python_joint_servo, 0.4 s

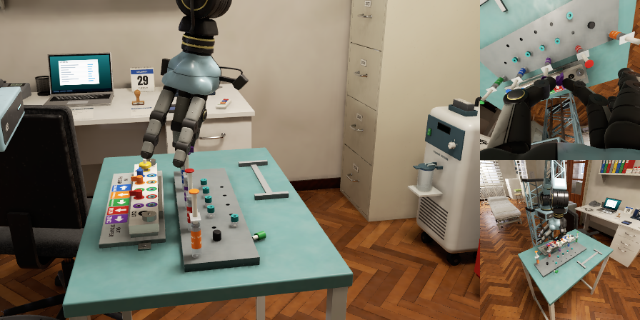R joints 20 27 -15 108 4 55 84, 540 -317 176, -16 4 -99, -51 -86 5, 10, tips 0 -19 176, 30 110 168, 0 14 179, -30 111 167. Torso joints 522. Camera 395 -1228 466, 25 91 -34, 96 -27 -1
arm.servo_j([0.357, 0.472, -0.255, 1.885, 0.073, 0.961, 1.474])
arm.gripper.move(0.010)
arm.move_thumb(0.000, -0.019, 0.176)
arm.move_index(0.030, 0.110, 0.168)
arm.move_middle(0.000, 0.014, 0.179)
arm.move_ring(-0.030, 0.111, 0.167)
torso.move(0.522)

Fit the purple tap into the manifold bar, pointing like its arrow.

arm.servo_j([0.367, 0.440, -0.342, 2.082, 0.245, 0.842, 1.867])
arm.gripper.move(0.000)
arm.move_thumb(0.000, -0.015, 0.175)
arm.move_index(0.030, 0.109, 0.169)
arm.move_middle(0.000, 0.007, 0.176)
arm.move_ring(-0.030, 0.109, 0.169)
